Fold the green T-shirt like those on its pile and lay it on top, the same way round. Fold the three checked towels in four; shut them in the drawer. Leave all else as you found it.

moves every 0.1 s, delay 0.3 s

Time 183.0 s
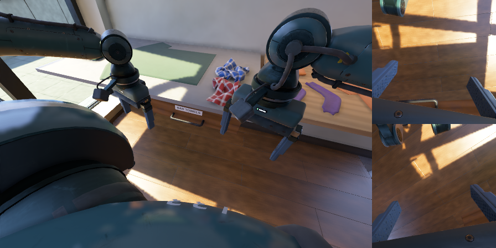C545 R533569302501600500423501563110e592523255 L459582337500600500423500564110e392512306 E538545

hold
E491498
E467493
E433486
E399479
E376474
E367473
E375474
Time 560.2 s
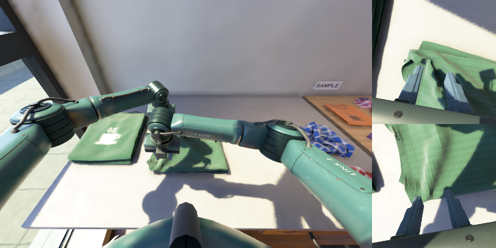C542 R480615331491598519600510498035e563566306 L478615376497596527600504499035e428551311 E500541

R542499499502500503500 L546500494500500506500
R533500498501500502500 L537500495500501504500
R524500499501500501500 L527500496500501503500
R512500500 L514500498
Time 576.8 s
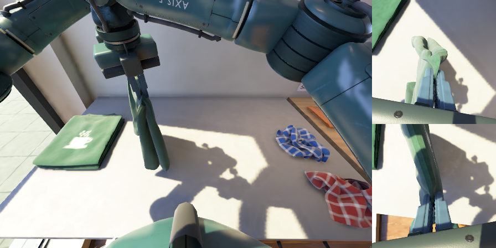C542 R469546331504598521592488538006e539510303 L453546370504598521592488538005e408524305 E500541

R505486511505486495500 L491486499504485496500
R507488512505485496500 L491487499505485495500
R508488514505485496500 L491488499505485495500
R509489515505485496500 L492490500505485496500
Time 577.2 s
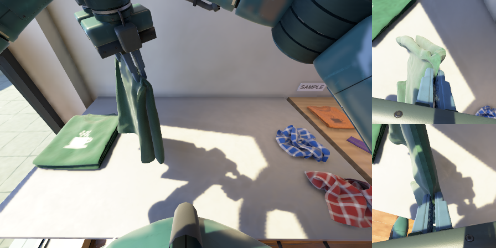C542 R470536335508596528579477557006e536503298 L448536369506596527580479557005e404520302 E500541

R509491516505485495500 L494491500504485496500
R510492518505485495500 L494492500504485496500
R510493518505486496500 L495493500504485496500
R509494518505486496500 L495494500505486496500
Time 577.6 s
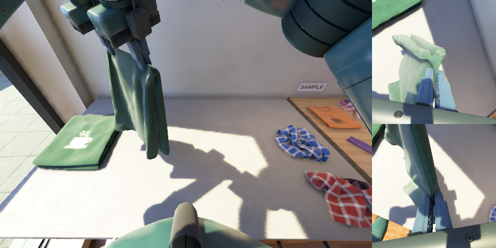C542 R473531341506593536564469570006e539501298 L444531369506593536564469570005e401520300 E500541

R507497518505485496500 L497496500506486496500
R506498519506486496500 L498498501506486497500
R505499520508486497500 L498499503507486497500
R505499522509487498500 L499499504508486498500
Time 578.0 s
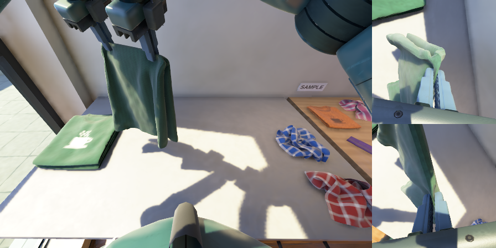C542 R477528348504590543545460580006e543501299 L442528369504590543546460579005e398520298 E500541

R504499523509487498500 L499499505509486498500
R503498524509487498500 L499500506509487498500
R503499525509486498500 L498500507508487498500e499498499
R503500526509487498500 L499499508508487498500
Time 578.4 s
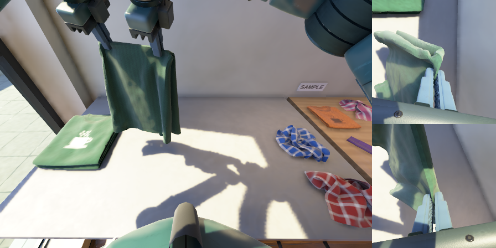C542 R479528357498585553527449582006e549503301 L442528371498585553528450582005e396521297 E500541

R503500525508488499500 L499499507508488499500
R502499522507490499500 L500501507507489499500
R501500516506492499500 L499500505505492499500
R500500511504494499500 L499500504504494499500
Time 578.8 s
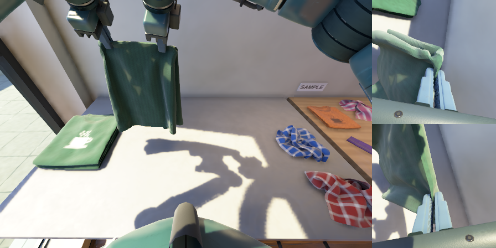C542 R481528367491578561512440579006e552505302 L441528373491579561512440579005e396521297 E500541

R500500505
R500499502501499500500 L500500500
hold
hold
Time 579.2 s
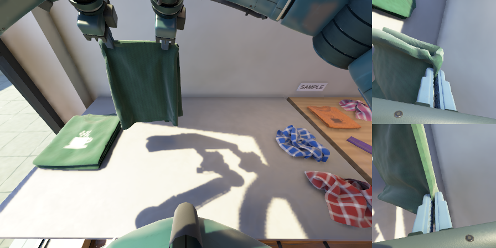C542 R481528374484573566501433574006e555507303 L441528376484574566501434575005e397522298 E500541

hold
hold
hold
hold
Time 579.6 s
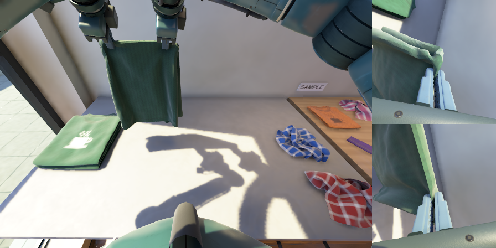C542 R481528375484573566501433574006e555507303 L441528376484574566501433575005e397522298 E500541

hold
B500501500
B500504500
B500507500
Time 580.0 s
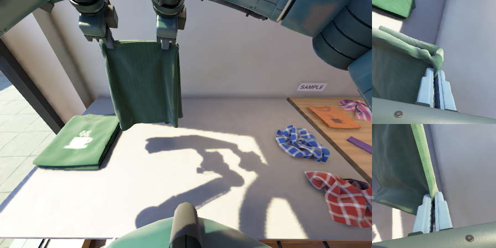C542 R481528375484573566501433574006e555507303 L441528376484574566501434575005e397522298 E500541

B500511500
B500515500
B500519500
B500523500
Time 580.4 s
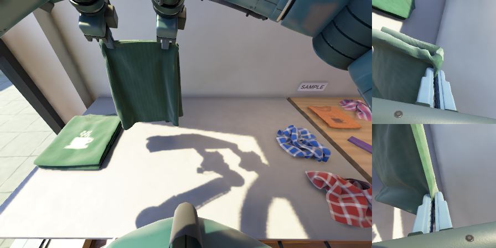C542 R481528375484573566501433574006e555507303 L441528375484574566501434575005e397522298 E500541

B500526500
B500528500
B500531500
B500533500
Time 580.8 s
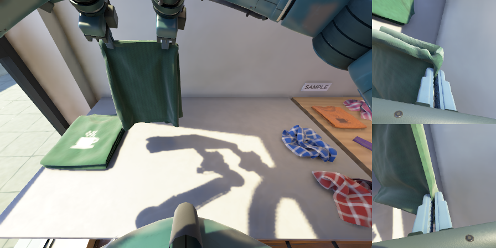C542 R481528375484573566501433574006e553507303 L441528375484574566501434575005e395522298 E500541

B500535499
B500536499
B500538500
B500540500
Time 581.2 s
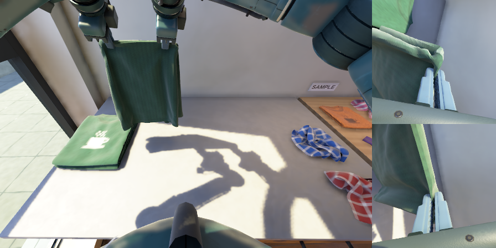C542 R481528375484573566501433574006e555507303 L441528375484574566501434575005e397522298 E500541

B500540500
B500540500
B500539500
B500539500
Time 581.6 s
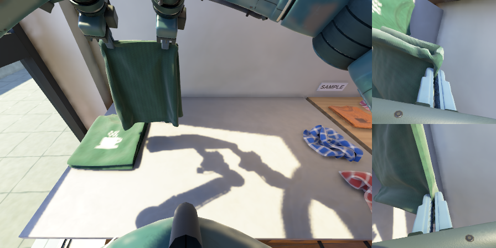C542 R481528375484573566501433574006e555507303 L441528375484574566501434575005e397522298 E500541

B500539500
B500538500
B500536499
B501534499
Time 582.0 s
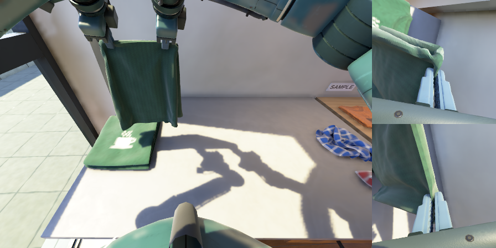C542 R481528375484573566501433574006e553507303 L441528376484574566501434575005e395522298 E500541

B501531500
B500528500
B500526500
B500524500
